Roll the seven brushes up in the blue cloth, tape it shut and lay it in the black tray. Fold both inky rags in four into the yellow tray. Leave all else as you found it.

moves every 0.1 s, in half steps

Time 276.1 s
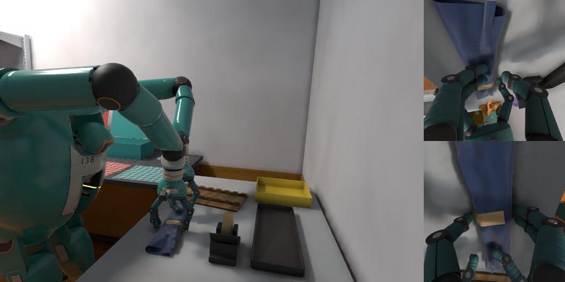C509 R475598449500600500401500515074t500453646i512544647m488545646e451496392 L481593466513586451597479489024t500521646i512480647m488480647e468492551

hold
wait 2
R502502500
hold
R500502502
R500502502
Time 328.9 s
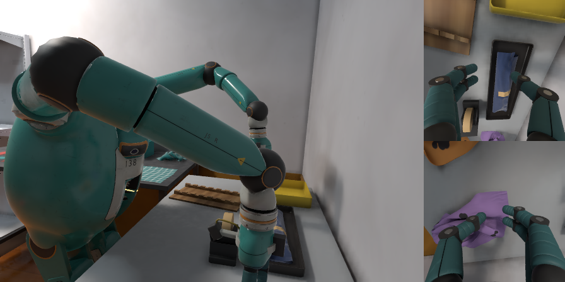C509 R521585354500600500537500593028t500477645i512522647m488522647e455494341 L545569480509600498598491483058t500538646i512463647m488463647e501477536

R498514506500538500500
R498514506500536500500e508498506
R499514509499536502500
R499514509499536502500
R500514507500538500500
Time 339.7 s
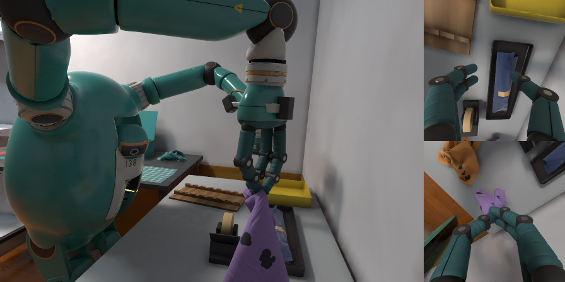C509 R519528352500600501573500569000t500495645i512499644m488507647e445472342 L545569480509600498598491483058t500538646i512463647m488463647e501477536

R486450531500486500500e493476507
R484450533499486502500e493474510
R486448534500486500500
R487450533500486500500
R484452530500486500500
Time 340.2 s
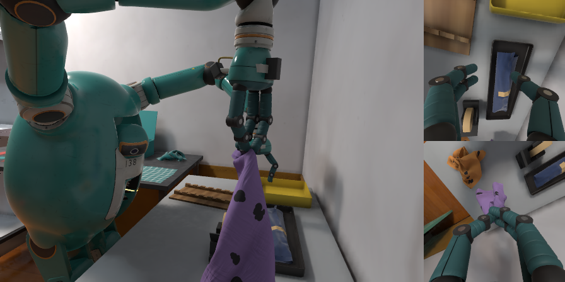C509 R515515361500600500563500577000t500496645i512499644m488507647e443467344 L545569481509600498598491483058t500538646i512463647m488463647e501477536

R486452531500488500500
R486456527502490501500
R491468520502492501500
R495480514500494500500
R498490506
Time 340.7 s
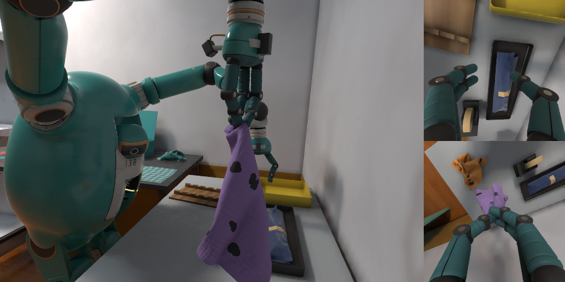C509 R512506367500600500557500582000t500496645i512499644m488507647e442463346 L545569480509600498598491483058t500538646i512463647m488463647e501477536

hold
R500500500
hold
hold
hold
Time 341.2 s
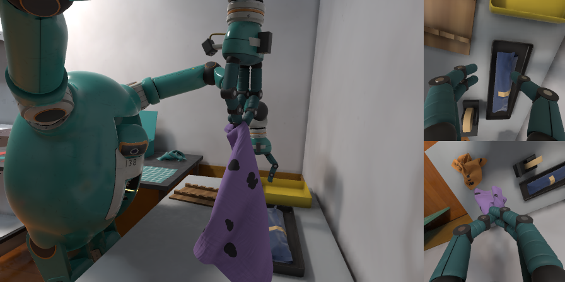C509 R512506367500600500557500582000t500496645i512499644m488507647e442463346 L545569480509600498598491483058t500538646i512463647m488463647e501477536

hold
hold
hold
hold
hold
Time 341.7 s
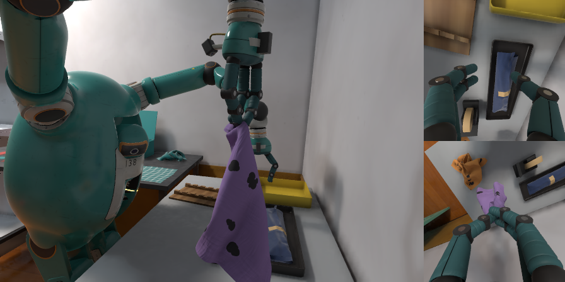C509 R512506367500600500557500582000t500496645i512499644m488507647e442463346 L545569480509600498598491483058t500538646i512463647m488463647e501476536

hold
hold
hold
hold
hold
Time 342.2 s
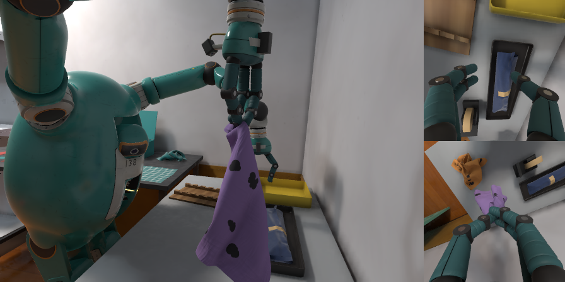C509 R512506367500600500557500582000t500496645i512499644m488507647e442463346 L545569480509600498598491483058t500538646i512463647m488463647e501477536

hold
hold
hold
hold
hold
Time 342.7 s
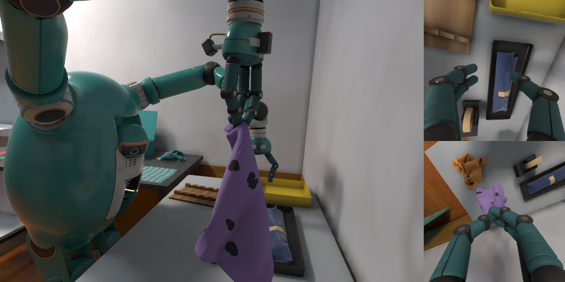C509 R512506367500600500557500582000t500496645i512499644m488507647e442463346 L545569480509600498598491483058t500538646i512463647m488463647e501477536

hold
hold
hold
hold
hold
